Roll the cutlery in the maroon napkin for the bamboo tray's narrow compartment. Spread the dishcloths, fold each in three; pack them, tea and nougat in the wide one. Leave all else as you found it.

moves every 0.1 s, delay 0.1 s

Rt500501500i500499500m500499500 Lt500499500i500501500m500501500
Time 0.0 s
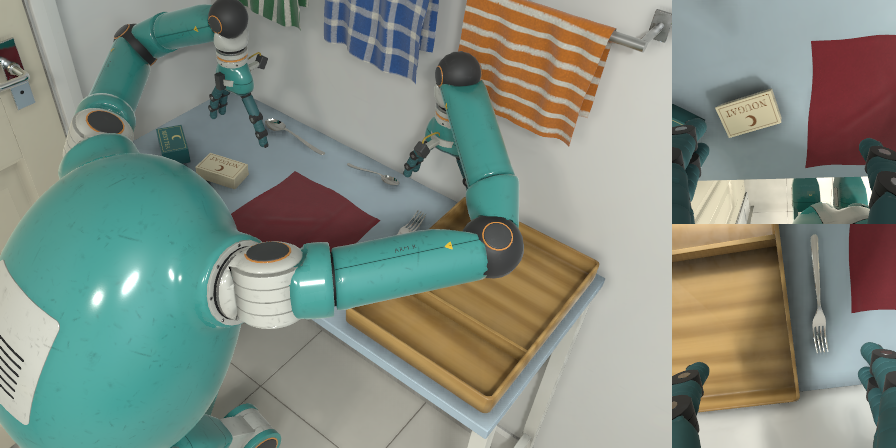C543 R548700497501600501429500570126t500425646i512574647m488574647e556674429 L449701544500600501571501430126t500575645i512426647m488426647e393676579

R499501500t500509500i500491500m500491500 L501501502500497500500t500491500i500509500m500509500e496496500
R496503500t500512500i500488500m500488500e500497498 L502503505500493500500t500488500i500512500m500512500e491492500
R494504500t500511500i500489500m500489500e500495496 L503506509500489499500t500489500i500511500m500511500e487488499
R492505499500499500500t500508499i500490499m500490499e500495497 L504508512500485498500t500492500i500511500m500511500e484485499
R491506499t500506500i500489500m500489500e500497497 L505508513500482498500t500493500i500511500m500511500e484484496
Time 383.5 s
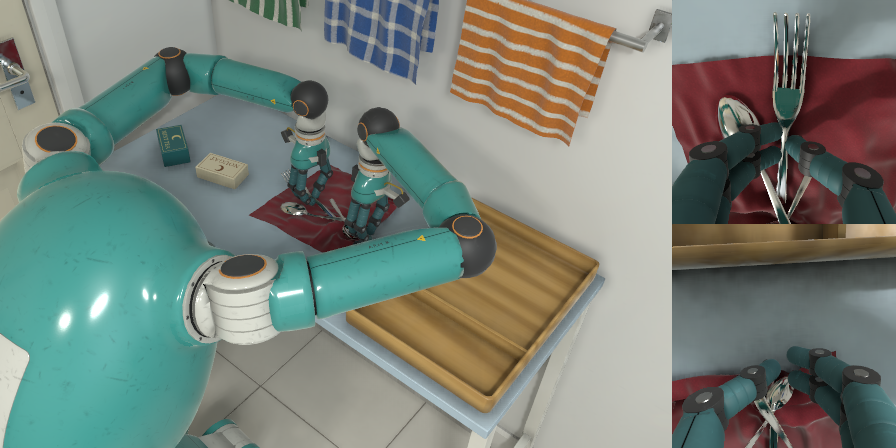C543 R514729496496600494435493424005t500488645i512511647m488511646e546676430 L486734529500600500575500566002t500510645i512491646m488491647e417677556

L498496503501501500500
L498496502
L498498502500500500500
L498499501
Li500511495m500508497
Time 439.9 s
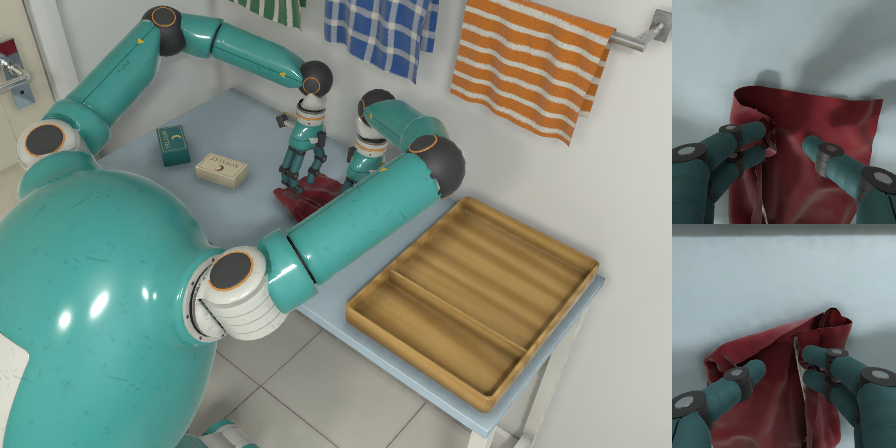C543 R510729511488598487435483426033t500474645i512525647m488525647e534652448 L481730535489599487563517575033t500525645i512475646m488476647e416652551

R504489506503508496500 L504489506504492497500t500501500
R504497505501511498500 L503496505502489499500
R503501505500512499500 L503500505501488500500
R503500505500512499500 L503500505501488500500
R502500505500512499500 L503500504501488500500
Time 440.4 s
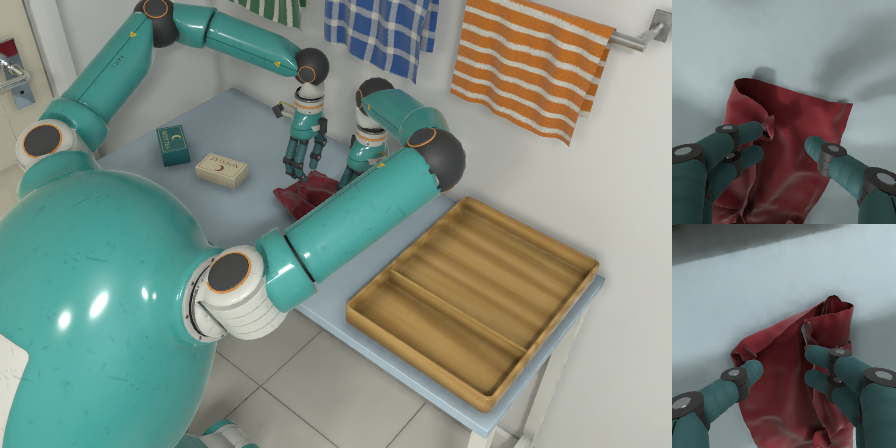C543 R512725514493600493422490438036t500473645i512526647m488526647e534648446 L483725538494600493551509586036t500527646i512474646m488475647e415648551

R503500505500512499500 L503500504500487500500
R503500504500512499500 L503500505500488500500
R503500504500512499500 L502500505501488500500
R503500504500512499500 L502500504501488500500
R502500504500512499500 L503500504501488500500
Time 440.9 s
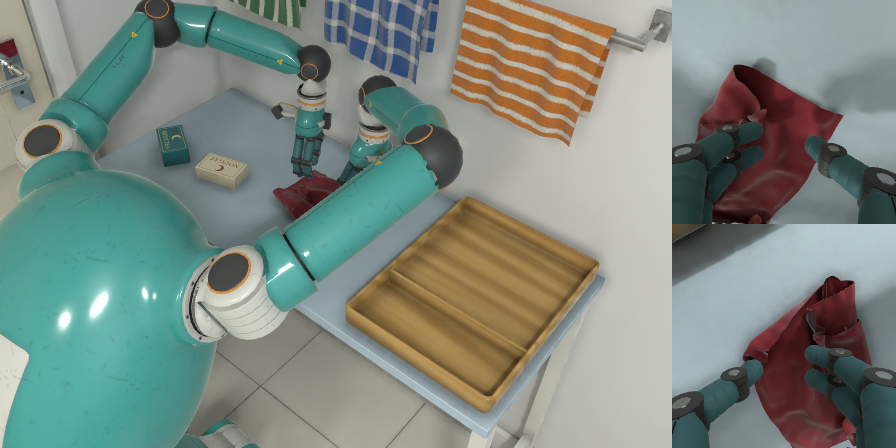C543 R514725516493600495410492457036t500473645i512526647m488526647e533648448 L485725541496600493529508595036t500527646i512474646m488475647e415648550

R502501504500512499500e496496504 L503500504501488500500
R502500504500512499500 L503500504501488500500
R502500504500512499500 L502500504501488500500
R503500504500512499500 L502500504501488500500
R503500504500512499500 L502500503501488500500
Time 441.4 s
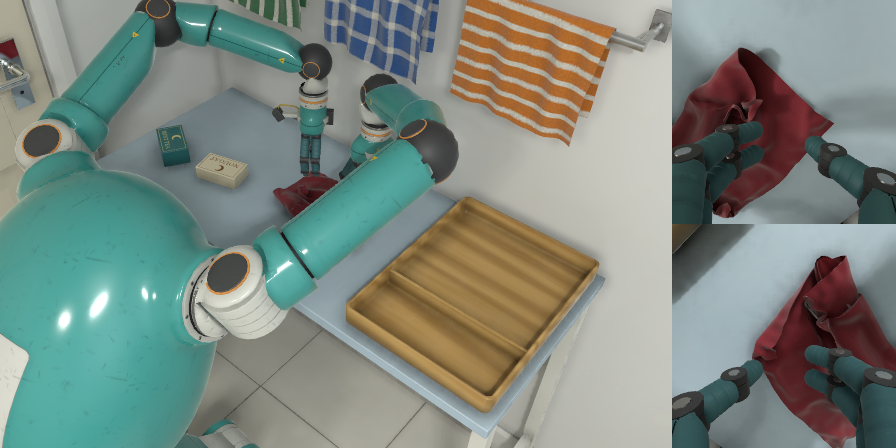C543 R515725518494600497402494480036t500473645i512526647m488526647e531647449 L486725543497600494506506600036t500527646i512474646m488475647e416647550

R502500503500512499500 L502500503501488500500e501495497
R501501503500512499500 L502500503501488500500
R502500503500512499500 L502501503501488500500
R502500503500512499500 L502501504501488500500
R502500503500512499500 L502500504501488500500
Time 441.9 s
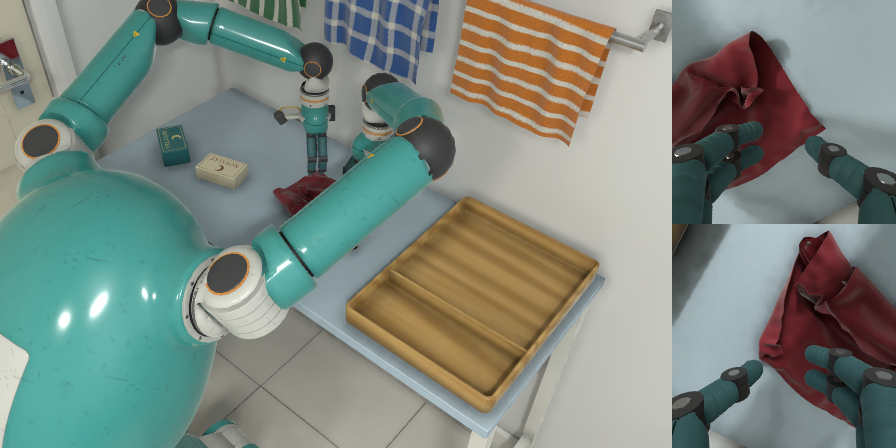C543 R516725520495600498400495503036t500473645i512526647m488526647e530646450 L487725545498600495483504598036t500527646i512474646m488475647e416646549

R502500503500512499500 L501500503501488500500
R501500503500512499500 L501500502501488500500
R501501502500512499500 L501500502501488500500
R501501502500511499500 L501500502501488500500
R501500502500511499500 L501501502501488500500
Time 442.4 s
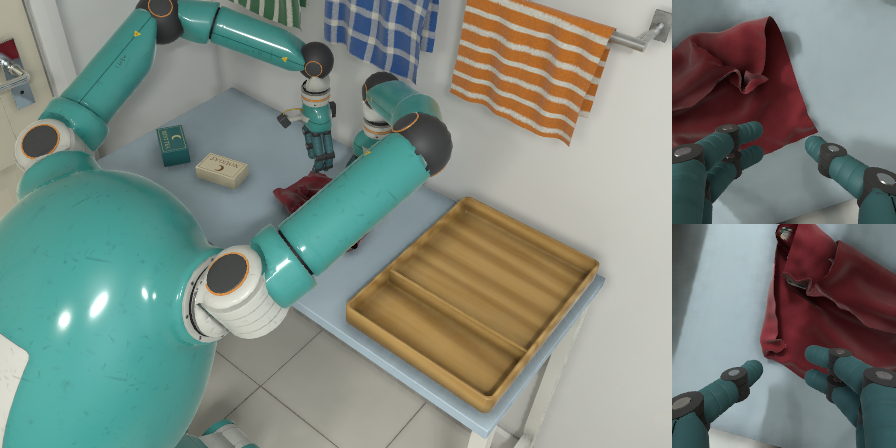C543 R517725522497600499403497526036t500473645i512526647m488526647e529645451 L488725547499600497460502592036t500527646i512474646m488475647e417645548

R501500502500512499500 L501501502501488500500
R500501502500512499500 L501501502501488500500
R500501501500512499500 L501500501501488500500
R501501501500512499500 L501500501501488500500
R501500501500512499500 L500501501501489500500
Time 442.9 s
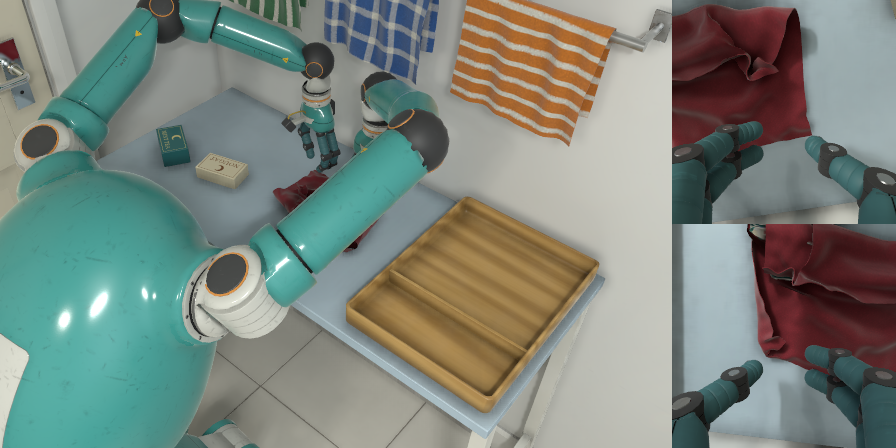C543 R517725523499600500412499547036t500473645i512526647m488526647e528644452 L489725548500600499440501580036t500527646i512474646m488475647e418644547

R500500501500511500500 L500501501500489500500
R500500501500510500500 L500500500500490500500
R500501500500508499500 L500500501501493500500
R500501500500505499500 L499501500501495500500
hold
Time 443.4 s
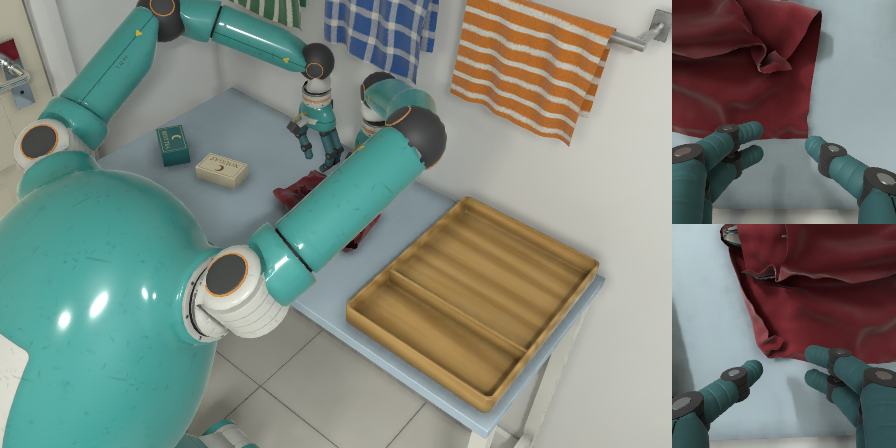C543 R518726523499600500423500564036t500473645i512526647m488526647e527643453 L489725548500600500426500567036t500527646i512474646m488475647e418643546

R500500500 L500500501500499500500
R500500500500500500500
L500500500
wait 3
L500499499
hold
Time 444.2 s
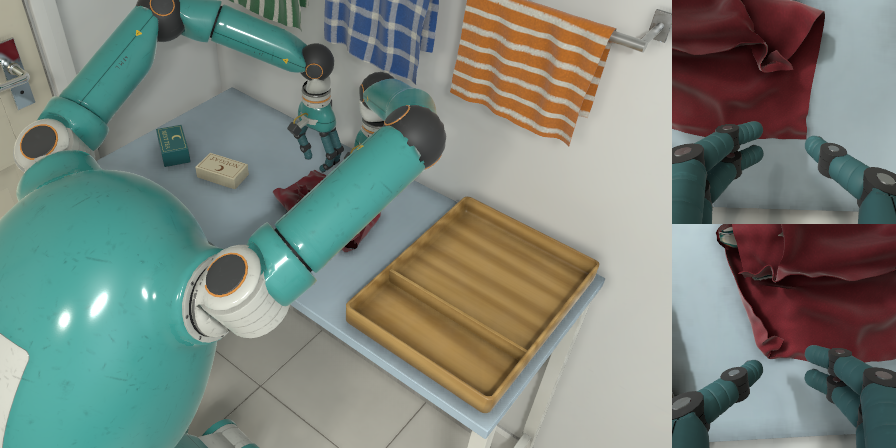C543 R518726523500600500424500565036t500473645i512526647m488526647e527643453 L488726548500600500424500565036t500527646i512474646m488475647e418643546

hold
hold
R500502499t500501500i500499500m500499500 L501503501
R500505497t500505499i500496499m500496499 L503506501
R501508497500500501500t500501500i500499500m500499500 L504508501
R501509497501500501500t500504499i500496499m500496499e502501498 L504510501
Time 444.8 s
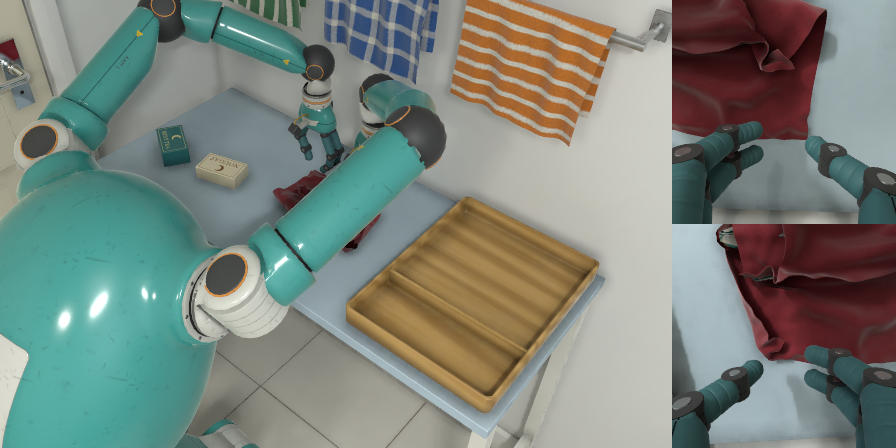C543 R518727523500600500424500565034t500474645i512525647m488525646e527643452 L489727548500600500424500565036t500527646i512474646m488475647e419643546

R501510498t500501500i500498500m500499500e501501499 L503511500
R500510499t500503500m500498500e501503500 L502511500500500499500
R500511499t500498501i500501501m500501501e501504501 L501510500
R500510499t500503500i500498500m500498500 L500511500
R500509500t500499500i500500501m500501500 L500510500
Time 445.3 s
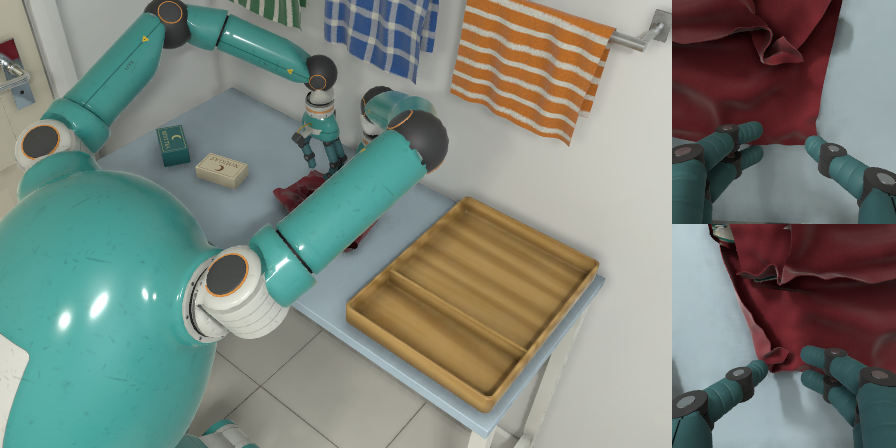C543 R518732522499600501424499565028t500477645i512523646m488522646e528645452 L490732548500600500424500565036t500527646i512474646m488475647e421646546

R500508500 L500509500
R500507500i500501500m500501500 L500507500
R500505500 L500505500
L500503500
Rt500500501
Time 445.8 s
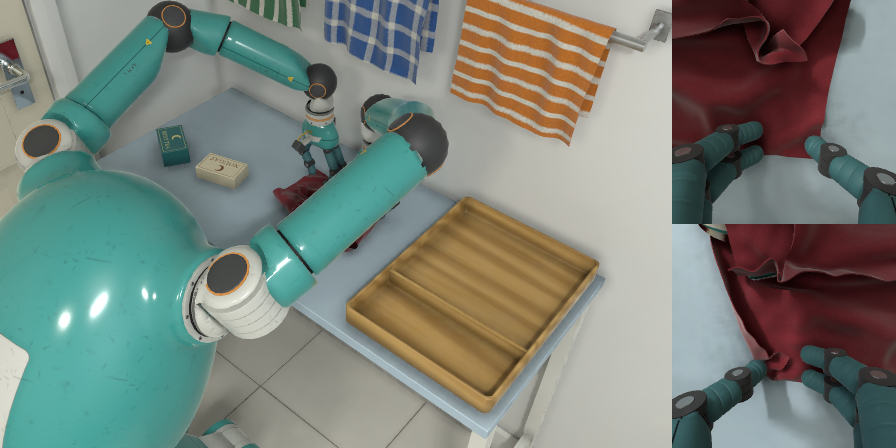C543 R518736522499600501424499565029t500477645i512523647m488523646e528647453 L490737548501600500424500565036t500527645i512474646m488475647e422649547

Lm500499500
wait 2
Rt500504500i500496500m500496500 Lt500496500i500503500m500504500
R500503501t500505500i500495500 Lt500495500i500504500
R499503501i500495500m500496500 L501503499m500505500
Rt500504500i500495500m500496500 Lt500495500i500504500m500505500
Rt500504500i500495500m500496500 L501503499t500496500i500504500
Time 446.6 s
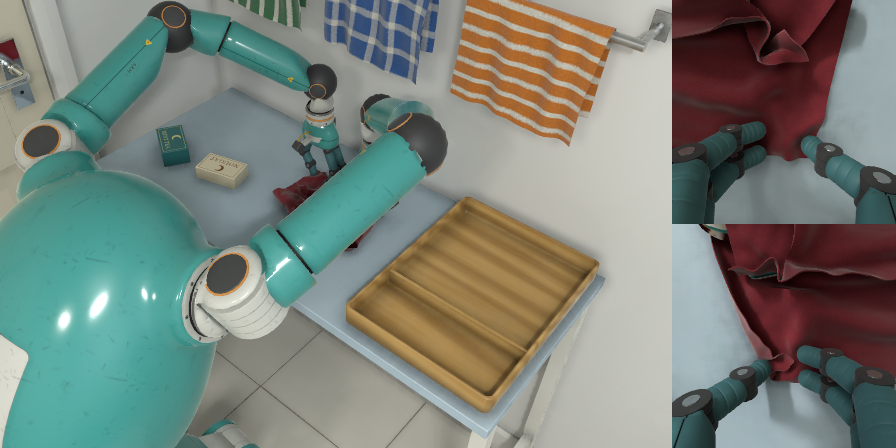C543 R518736522499600501424499565021t500481645i512518647m488519646e528647454 L491737548501600501424500565028t500523645i512477646m488478646e422649546

Rt500504500i500495500m500495500 L501504499t500496500i500504500m500505500
R500503500t500504500i500495500m500495500 L501504499t500496500i500504500m500505500
R500504500t500504500i500494500m500495500 Lt500496500i500504500
R500504500t500504501i500494500m500495500 L500504500t500496500i500504500m500505500
Rt500504501i500494500m500495500 L500504500t500496500i500504500m500505500
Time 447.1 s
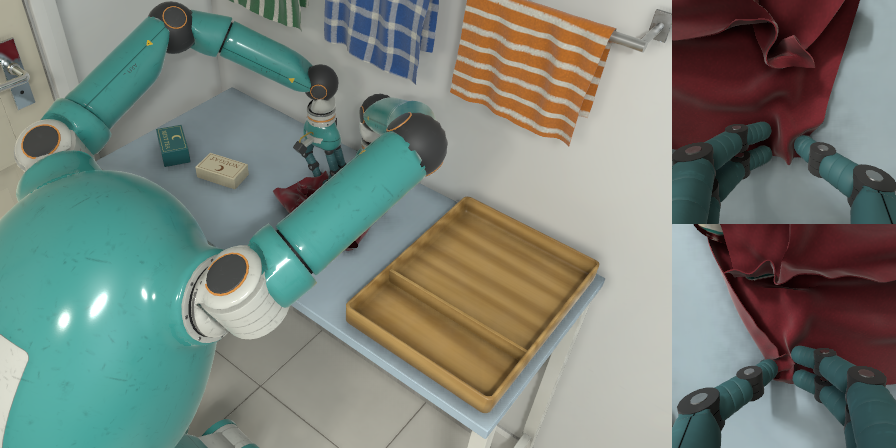C543 R517736522499600501424498565011t500486645i512514647m488515647e528647454 L491737547501600500424501565018t500517645i512481646m488482647e422649546

R501504499t500504500i500494499m500494499 L500504500t500496500i500505500m500505500
R501504499t500505500i500498499m500494500 L500504500t500496500i500505500m500505500
Rt500505500m500494500 L500504500t500496501i500505500m500505500
R501503499t500505500m500494500 L500504500t500496501i500505500m500505500
R501504500t500505500m500498499 L500505500t500496500i500505500m500506500
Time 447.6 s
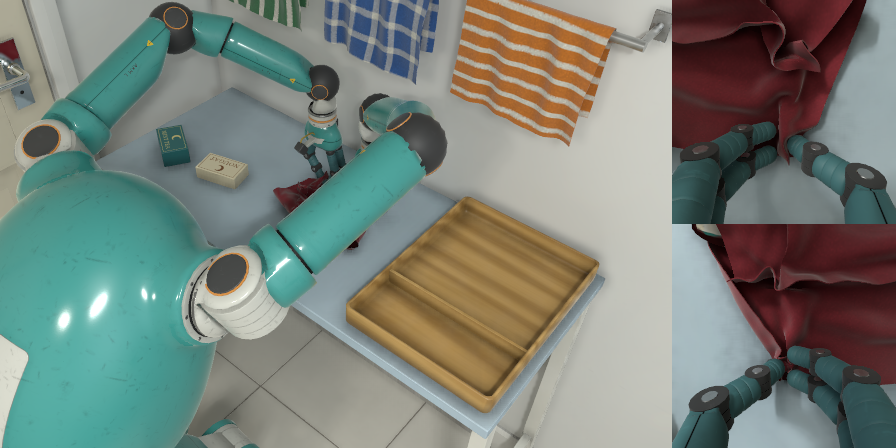C543 R517736522499600501424498565001t500493646i512511647m488510647e528647454 L492737547501600500424501565008t500511645i512486647m488487647e423649546

Rt500502499i500498499m500496498 L500505500t500495500i500505500m500506500
R501504499t500505498i500495499m500493498 Lt500495500i500506500m500506500
Rt500507496i500493498m500491497 L499504501t500495500i500506499m500501499
R500503500i500493498m500491497 L499504501t500496500i500506499
Li500506499
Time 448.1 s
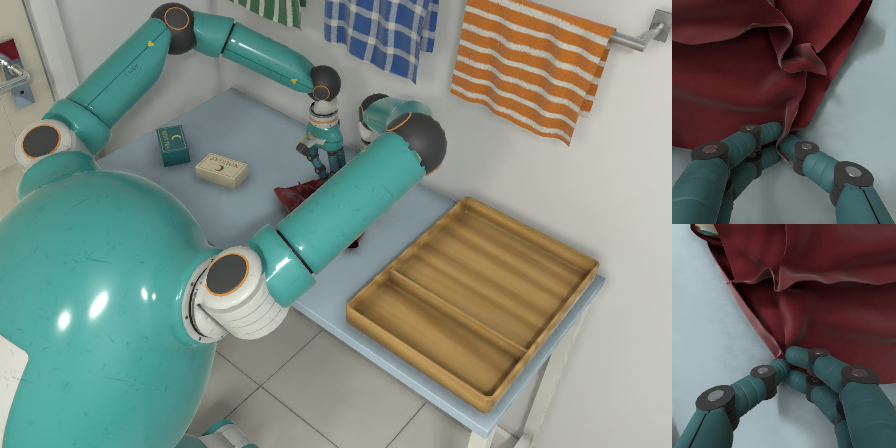C543 R517736523499600502424498565000t500497645i512509647m488508647e528647454 L493736546501600500424501565000t500504646i512491647m488491647e423649546

R501504499 L500504500t500498499i500503499m500503499
Lt500495497i500505498m500506498
R501504500 L501504500t500491495i500508496m500509497
L501504499
R500503500 Li500507497
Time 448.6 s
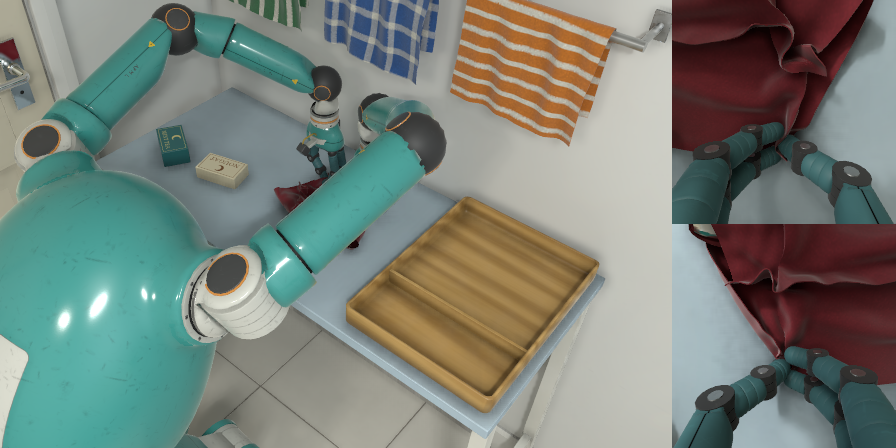C543 R517736523499600501424498565000t500497645i512509646m488507647e528647454 L493736546501600500424501565000t500504645i512492647m488491647e424649545

L501504499
R500504500
L502503499
Rt500507497 L502504499
R500503500
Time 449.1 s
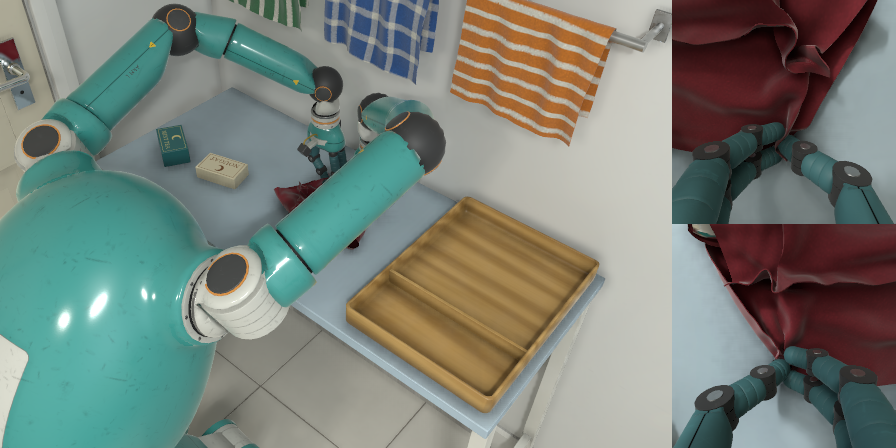C543 R517736523499600501424499565000t500496645i512508646m488506647e527647454 L494737546501600500424500565000t500504645i512492647m488492647e425649545

L501504499
hold
R500504500
L500503499
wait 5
R500500501499500500500t500509496i500493497m500492497 L500499499499500501500t500490495i500509497m500509497
R500496501 L500495499t500489495
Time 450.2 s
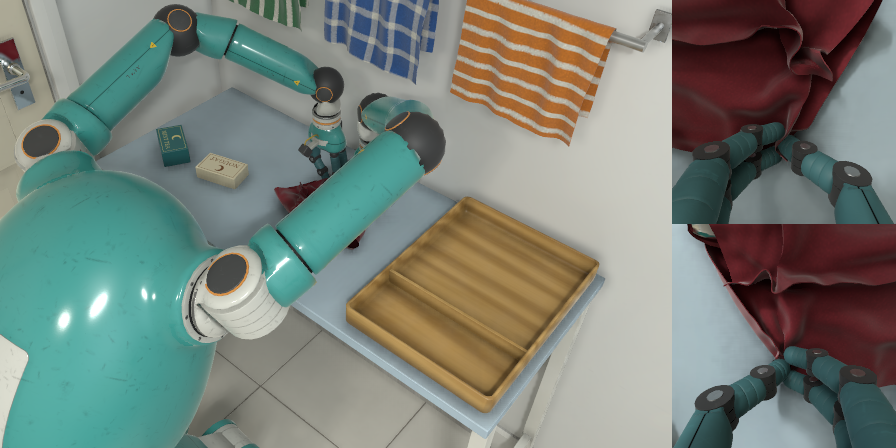C543 R517736523499600501424499565000t500496645i512508646m488506647e527647454 L494737545501600500424500565000t500504645i512492646m488492647e425649545

R499491499499500500500 L498490499
R499487496t500508496i500492497m500494497 L496486498i500509496m500509496
R498486494 L495486497
R498486493 L494487496
R496487493 L494487495
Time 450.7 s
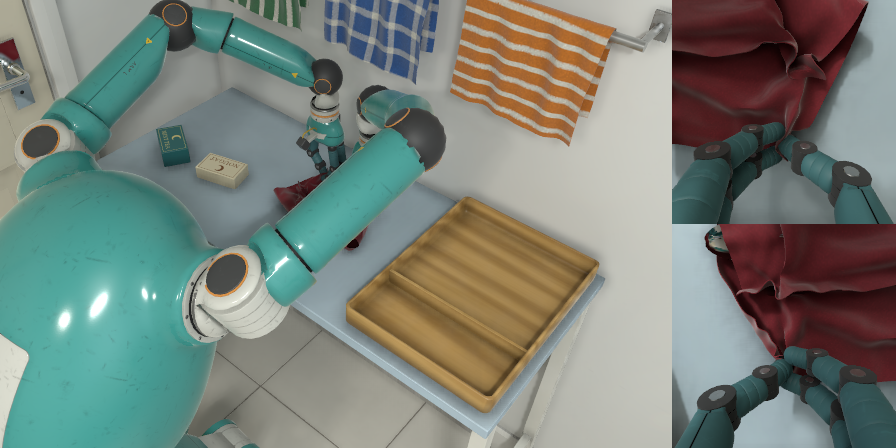C543 R516731521499600500424500565000t500498644i512508646m488502645e527644453 L493731544500600500424500565000t500504646i512493647m488492647e423646545

R495488493 L494487494
R495488492 L493488493500500501500
R494489491 L492489493
R493489490 L491490492
R493491490 L491492491
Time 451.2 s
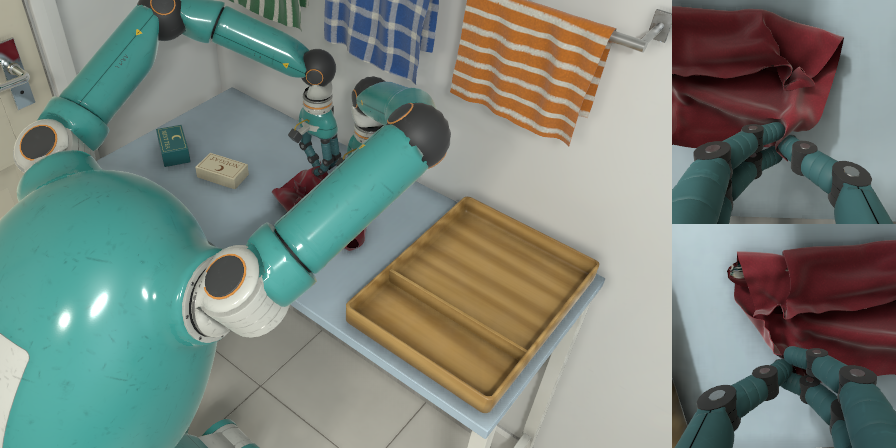C543 R513724517499600500424500565000t500498644i512508646m488502645e528639448 L489724541499600500424500565000t500504646i512493647m488492647e419641544

R495495494 L495495495
hold
L500500500
hold
hold
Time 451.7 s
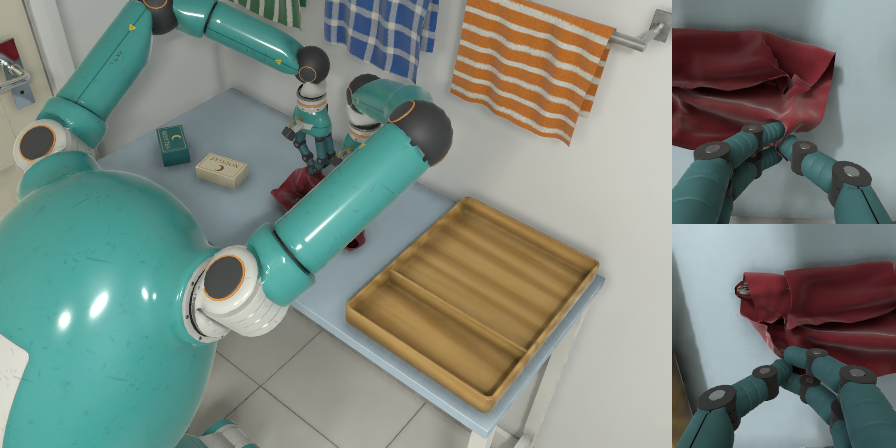C543 R511722514499600500424500565000t500498644i512508646m488502645e528637446 L486722539499600500424500565000t500504646i512493647m488492647e417638544

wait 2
R500500498 L498500499
R499499496 L497499498
R499498496 L496498498
R499498496 L495498498
R499498496 L495498498
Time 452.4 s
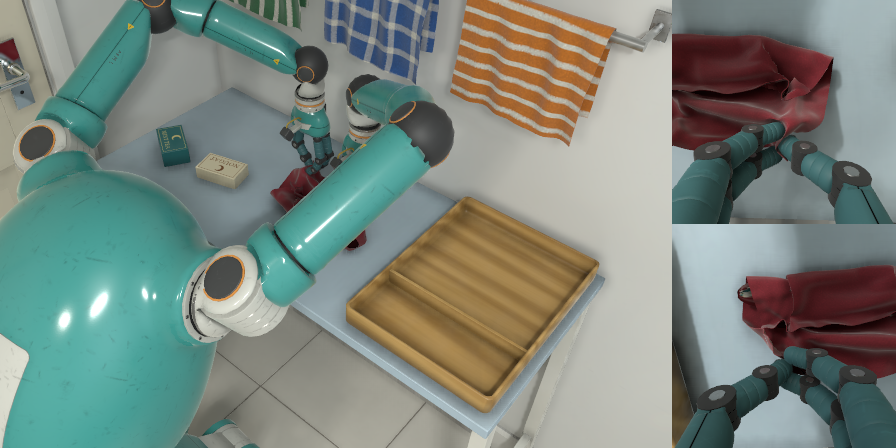C543 R511721513499600500424500565000t500498644i512508646m488502645e528636445 L485721538499600500424500565000t500504646i512493647m488492647e416638544

R499498495 L495498498
R499498495 L495498498
R499498495 L495498498
R498499495500500499500 L495499498500500499500
R498499496 L495499498
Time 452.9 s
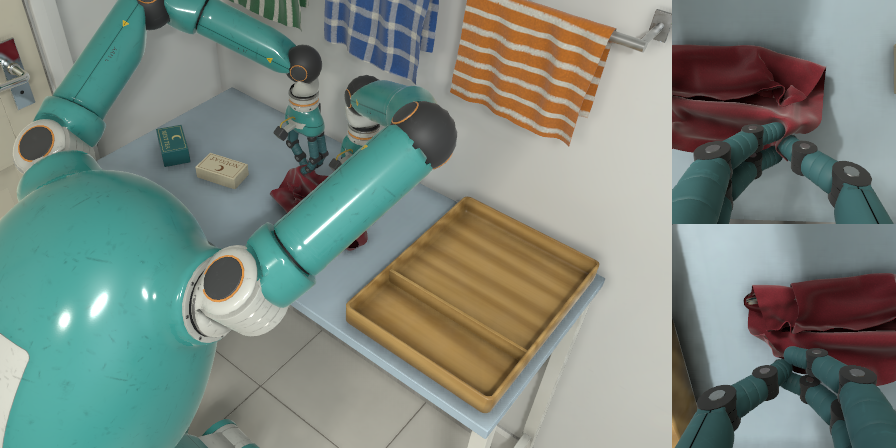C543 R511720510499600500424500565000t500498644i512508646m488502645e528635443 L482720537499600500424500565000t500504646i512493647m488492647e413636545

R498499496 L495499497
R499499495 L496499497
R499499495 L495499497
R499499495 L495499497
R498499495 L495499498
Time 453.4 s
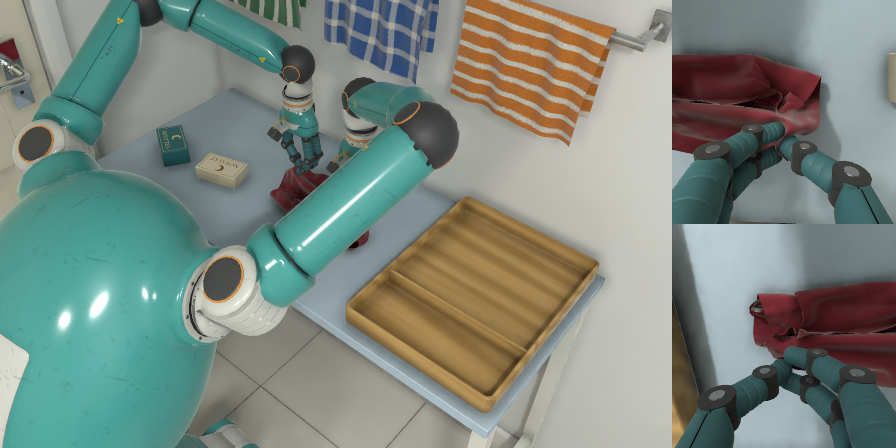C543 R510720508500600500424500565000t500498644i512508647m488502645e529634441 L480720535500600500424500565000t500504646i512493647m488492647e411635545

R498499495 L495500498
R499500495 L495500498
R499500495 L495499497
R499500496 L495499497
R499500496e505505497 L496500498
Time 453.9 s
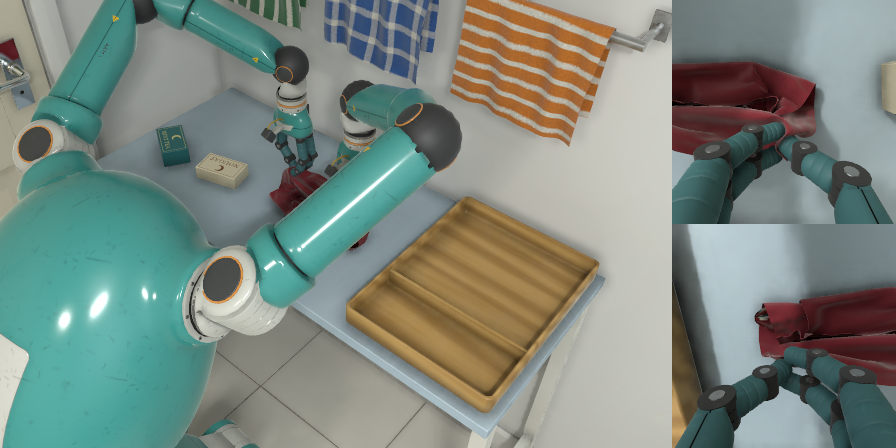C543 R509719505500600500424500565000t500498644i512508647m488502645e529633438 L477719534500600500424500565000t500504646i512493647m488492647e408634546

R499500497e507507496 L497500499
hold
hold
hold
hold
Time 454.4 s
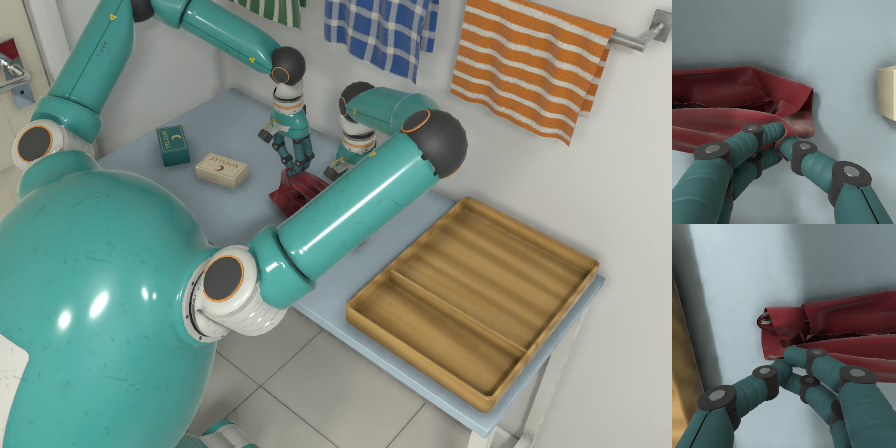C543 R509719504500600500424500565000t500498644i512508647m488503645e531635437 L476719533500600500424500565000t500504646i512493647m488492647e407633546

hold
hold
hold
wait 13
R499497497 L497497498
R498494494 L494494496500500501500
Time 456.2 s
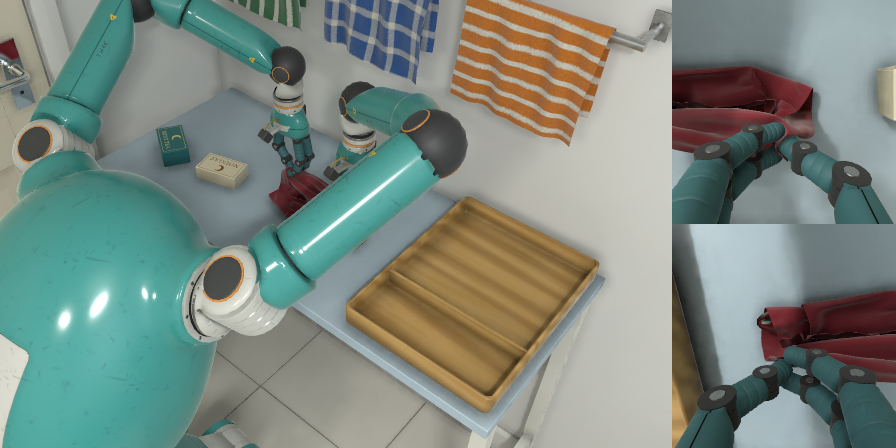C543 R509719504500600500424500565000t500499644i512508647m488503645e531635437 L476719533500600500424500565000t500504646i512493647m488492647e407633546

R496494492 L493494494
R494497492 L493498492
R492500492 L492501491
R492503491 L492502491
R492505490 L492504491
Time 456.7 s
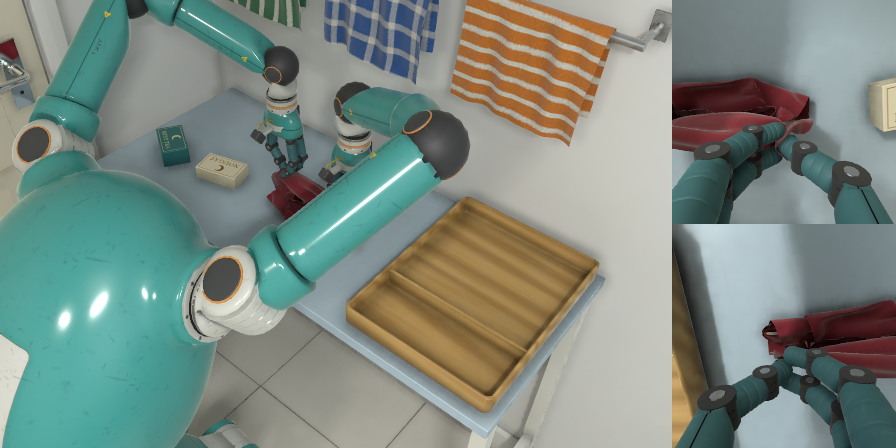C543 R506717500500600500424500565000t500499644i512508647m488503645e531633434 L472718530500600500424500565000t500504646i512493647m488492647e405631545

R492507490 L492507490
R492509491 L492510490
R493511491 L493511491
R493512492 L493512492
R493513493 L493513493e502499499
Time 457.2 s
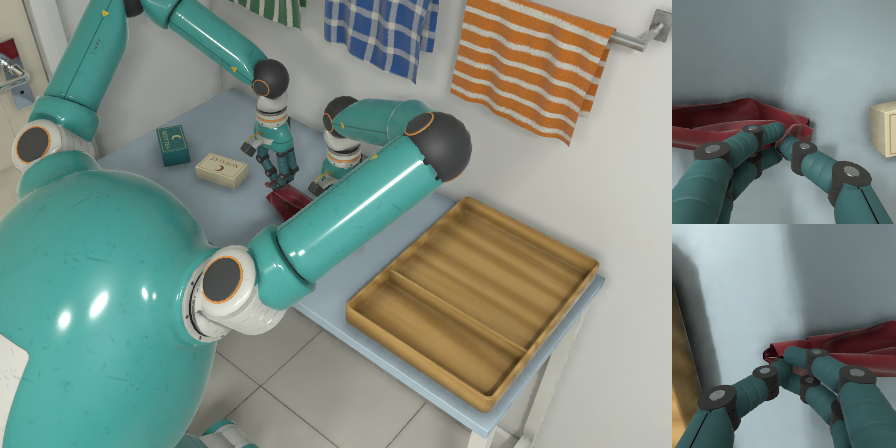C543 R502722495500600500424500565000t500499644i512508647m488503645e532633433 L468722524500600500424500565000t500504646i512493647m488492647e404630545

R494513493 L494514493
R495513494 L495513494
R495513494 L495513495
R496512496 L496512496
R498507497 L497507497
